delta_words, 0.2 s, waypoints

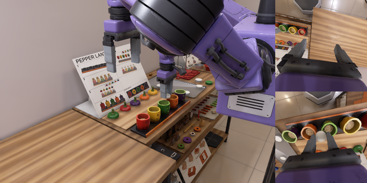R 126 439 927, 1 100 1, -63 1 -78, 37. L -43 188 611, 0 100 0, -62 0 -78, 94. Base. Camera 1341, -1 42 91, 100 2 0

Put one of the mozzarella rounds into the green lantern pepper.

R left 14 near 28 tipnear 1 tipleft 1 close 3 L right 0 tipright 1 B500500500
